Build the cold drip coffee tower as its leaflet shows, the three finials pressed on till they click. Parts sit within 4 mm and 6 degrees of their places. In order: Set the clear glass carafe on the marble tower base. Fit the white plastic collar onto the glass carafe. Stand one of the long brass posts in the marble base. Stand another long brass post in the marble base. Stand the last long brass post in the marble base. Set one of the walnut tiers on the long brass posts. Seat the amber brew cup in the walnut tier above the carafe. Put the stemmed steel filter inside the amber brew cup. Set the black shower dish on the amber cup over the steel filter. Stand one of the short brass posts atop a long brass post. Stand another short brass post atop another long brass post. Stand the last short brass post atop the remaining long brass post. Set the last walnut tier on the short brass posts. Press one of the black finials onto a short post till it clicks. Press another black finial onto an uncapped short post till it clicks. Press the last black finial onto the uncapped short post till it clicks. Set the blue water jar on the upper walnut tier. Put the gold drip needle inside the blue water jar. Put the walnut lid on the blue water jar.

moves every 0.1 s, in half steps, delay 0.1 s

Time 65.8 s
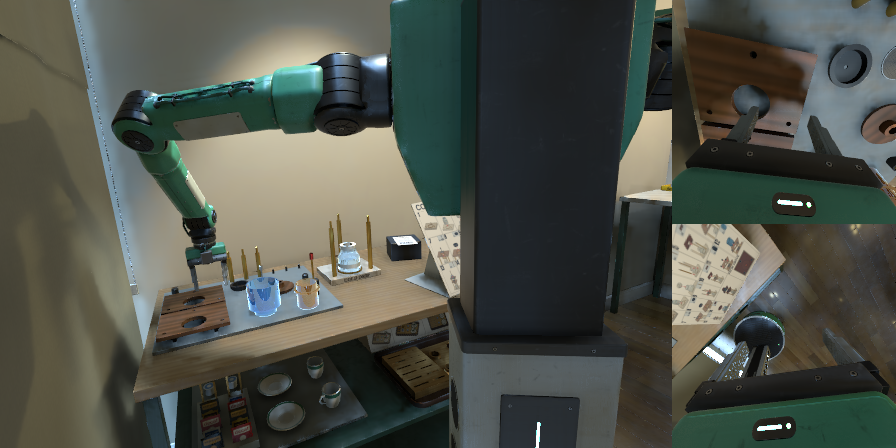C513 R672500489500600501599500484110e721459412 L397599501501600501593499536073e404482432

hold
hold
L504496499
hold
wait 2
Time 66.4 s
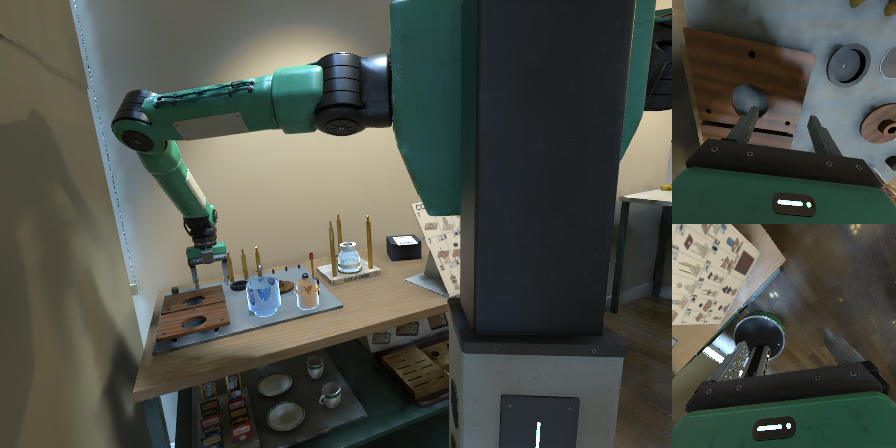C513 R672500489500600501599500484110e721459412 L397599501501600501593499536073e404482432

L501514499
L501530499
L503542500
L503544500499500501500
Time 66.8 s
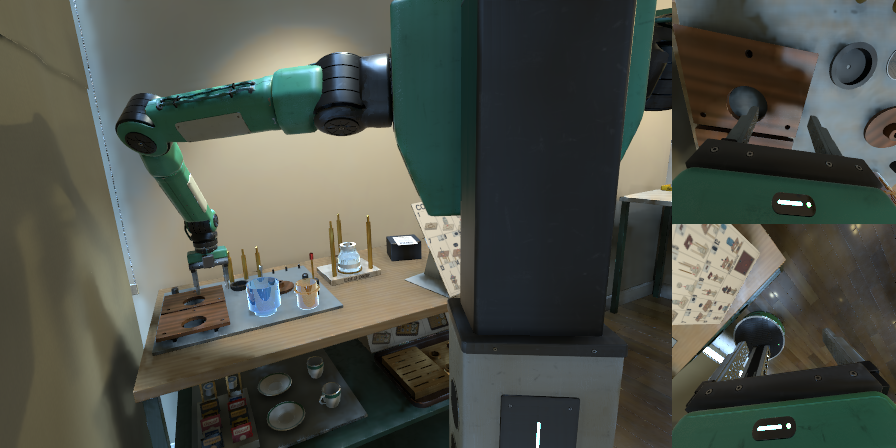C513 R672500489500600501599500483110e721459412 L397604501501600500593499536073e404483434

L503538497
L500524497500500500500
L500510497
hold
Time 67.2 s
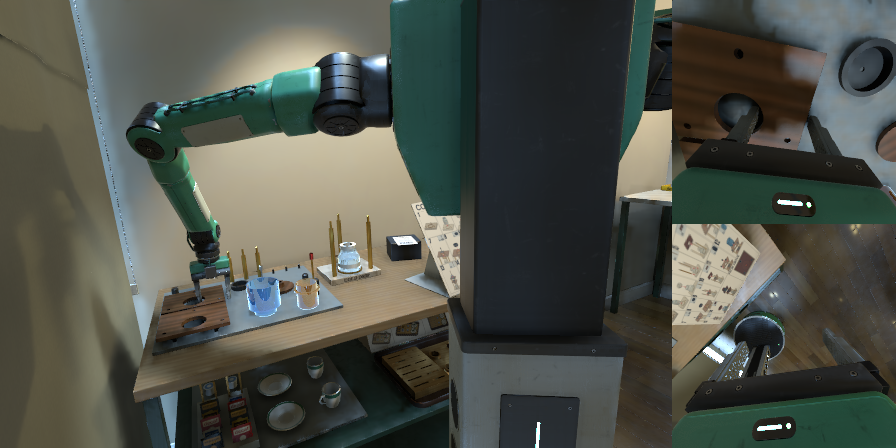C513 R672500489500600501599500484110e721459412 L397611501501600500593499537073e406487439

hold
L501498499500500500460
L501498499500500500460
L501498499500500500460
